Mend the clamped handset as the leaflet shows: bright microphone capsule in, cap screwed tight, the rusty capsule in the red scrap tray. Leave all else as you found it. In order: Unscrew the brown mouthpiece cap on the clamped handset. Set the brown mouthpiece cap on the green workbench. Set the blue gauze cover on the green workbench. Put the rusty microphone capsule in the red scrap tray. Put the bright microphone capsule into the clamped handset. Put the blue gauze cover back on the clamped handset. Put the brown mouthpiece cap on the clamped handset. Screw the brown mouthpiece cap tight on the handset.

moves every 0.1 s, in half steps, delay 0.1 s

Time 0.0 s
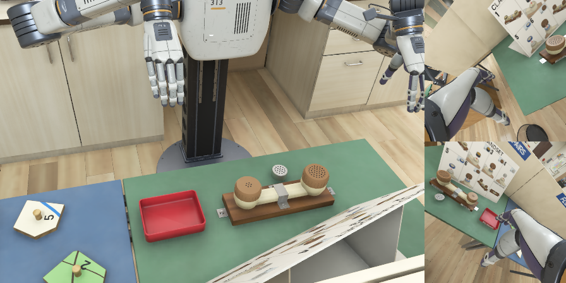C541 R482625433500600500528500404096t515488623i521606624m504606625r487607622l472604602e399610468 L618634449500600500472500596096t515512623i521394624m504394625r487393622l472396602e644636528

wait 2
Li501500500r500511501l500502501
Li502500500m501500500r500542494l502524507
Li502500500m502500500r502563467l506554496
Lr503550448l507561468
Ll505538455
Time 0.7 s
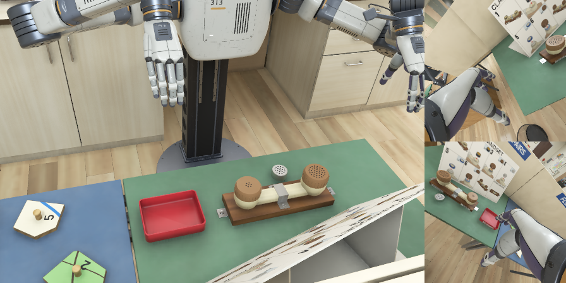C541 R482625433500600500528500404096t515488623i521606624m504606625r487607622l472604602e399610468 L618634449500600500472500596096t515512623i523395624m505394625r488438613l474424609e644636528

Ll501511465
Ll500500486
Lr500500495l501500495
Ll501499497 B500500495
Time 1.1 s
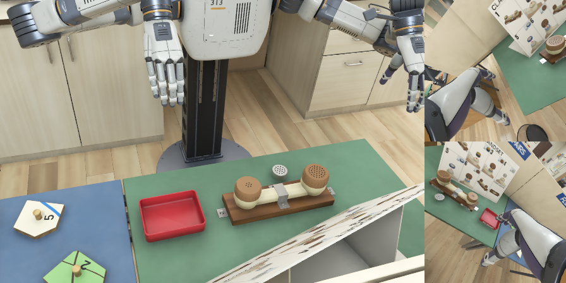C541 R482625433500600500528500404096t515488623i521606624m504606625r487607622l472604602e399610468 L618634449500600500472500596096t515512623i523394624m506394625r490460571l478462563e644636528

Lr500500498l501500498 B500500481
Lr500500499l500499499 B500500463
B500500447
B500500438
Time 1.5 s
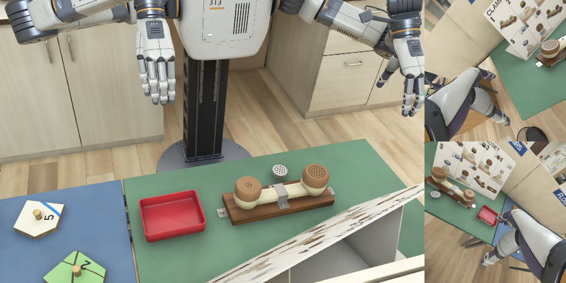C541 R478625434500600500525500403096t515488623i521606624m504606625r487607622l472604602e394610474 L614634445500600500475500597096t515512623i523394624m506394625r490460567l479462560e642636521

B500500436
B500500442
B500500452
B500500467
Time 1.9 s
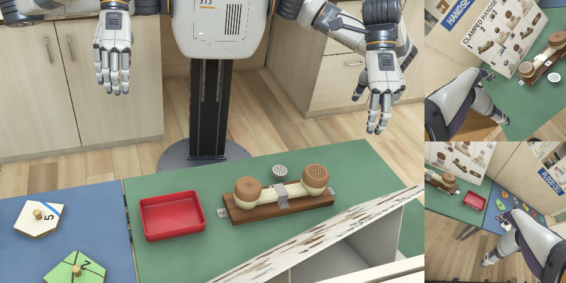C541 R453625442500600500505500400096t515488623i521606624m504606625r487607622l472604602e381610496 L588634426500600500495500600096t515512623i523394624m506394625r490460566l479461560e633636497

hold
hold
hold
R490500497 L498500497500514500500t500489501i500515501m500512500 B500500499
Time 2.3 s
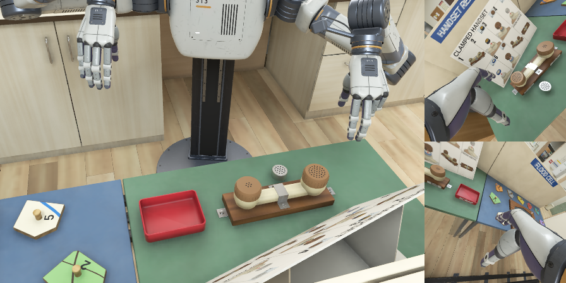C541 R446625446500600500499500400096t515488623i521606624m504606625r487607622l472604602e377610504 L580634422500600500501500600096t515512623i523394624m506394625r490460566l479461560e629636490

R473500492 L493500493500526500500
R448500485 L486500488500534500500t500486501i501512500m500512500
R433500481 L484500484500536500500t500495500m500505500
R423500481 L480500478500538500500t500495500i500501500m500505500
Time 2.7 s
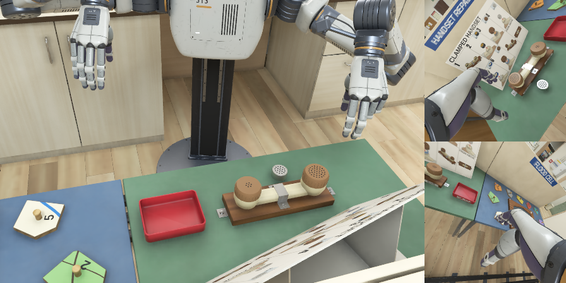C541 R441625444500600500499500400096t515488623i521606624m504606625r487607622l472604602e375611507 L579634420500600500516500599078t515500624i523410625m506406625r490460566l479461560e629637490

R423500481 L475500471500540500500t500491500i499505500m500504499r500499499l500500499
R440500484 L469500466500540500500t500499500i500501500m501500500
R459500487 L466504463500540500500t500501500i500499500m501500500r499500500
R481500494 L468510461498542501500r500500501
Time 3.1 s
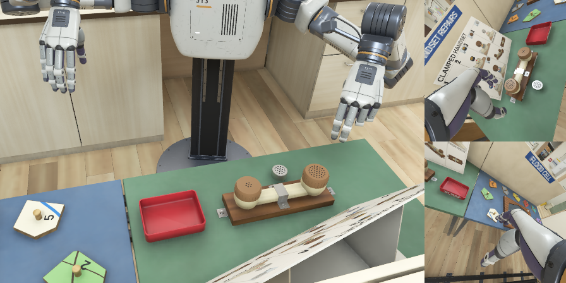C541 R427625441500600500499500400096t515488623i521606624m504606625r487607622l472604602e372613516 L574634415500600500542499591066t515493625i523413625m506411625r490460566l479461559e625637486

L471516466498542501500m500501500l500500501
R500500500 L476526473500542500500
L480534478500542500500
L483544483500542500500
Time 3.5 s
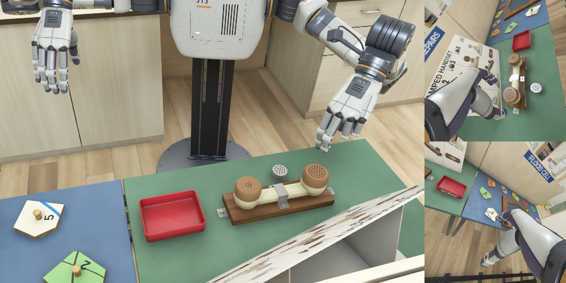C541 R424625440500600500499500400096t515488623i521606624m504606625r487607622l472604602e371613517 L569636408500600500564500577070t515496624i524411625m507410625r490460566l479461560e619638480

L488550486500540500500
L494550492500540500500
L497542495498540501500
L499534498498538501500
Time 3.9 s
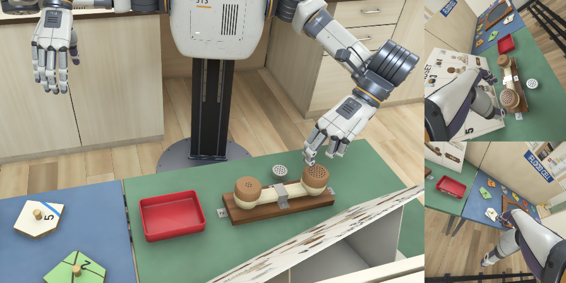C541 R424625440500600500499500400096t515488623i521606624m504606625r487607622l472604602e371613517 L566645405500600500583499556070t515496624i524411625m507411625r490460567l479461560e615641478

L498528501500538500500
L498520501500536500500
L500512500500532500500
L500506500500520500500
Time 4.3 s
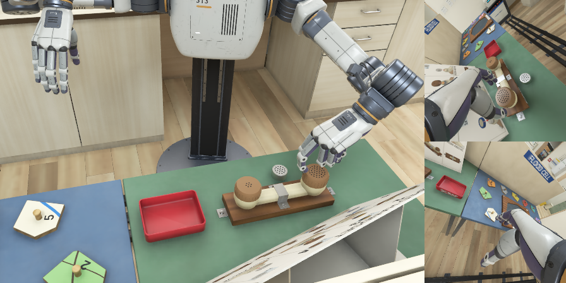C541 R424625440500600500499500400096t515488623i521606624m504606625r487607622l472604602e371613517 L566652405500600500596500528070t515496624i524411625m507411625r490460567l479461560e612642476

L500502500
hold
hold
L500508500500516500500t500497500i500502500m500502500r500500499l500500499
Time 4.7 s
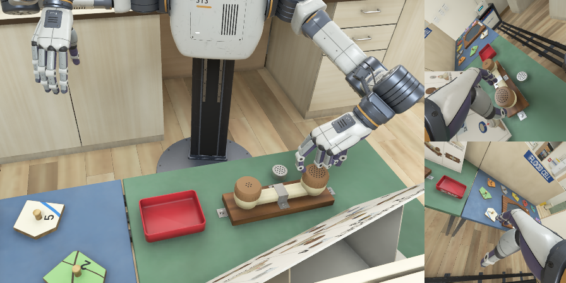C541 R424625440500600500499500400096t515488623i521606624m504606625r487607622l472604602e371613517 L566653405500600500598500520070t515496624i524411625m507411625r490460567l479461560e611641475

L498518501502532499500t500491500i500504500m500504500r500500497l500500498
L497532500502540499500t500496500i500502500m500502500r500500499l500500499
L497540500500542500500t500502500i500499500m500499500r500500501l501500501
L500536500500542500500
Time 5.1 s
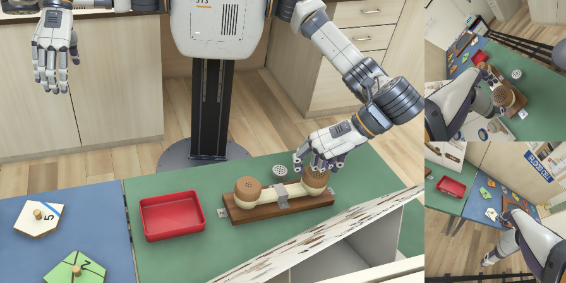C541 R424625440500600500499500400096t515488623i521606624m504606625r487607622l472604602e371613517 L565656405500600500600500502061t515490625i523414625m507413625r490460565l478461559e608640473

L500526500500540500500
L500514500500526500500
hold
hold
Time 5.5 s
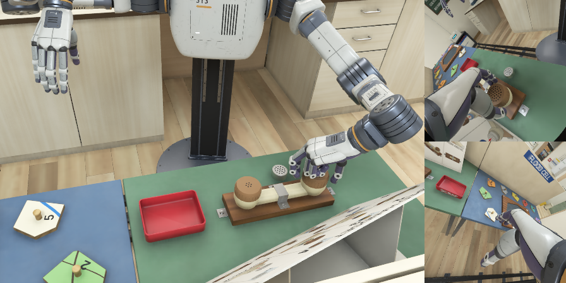C541 R424625440500600500499500400096t515488623i521606624m504606625r487607622l472604602e371613517 L565662405500600500597500476067t515494625i524412625m507412625r490460566l479461560e603639470

hold
L500498500t500496500i500505500m500505500e506494501
L498498501500498500500e511490502
L498498501500496500500t500496500i500505500m500505500e511492502
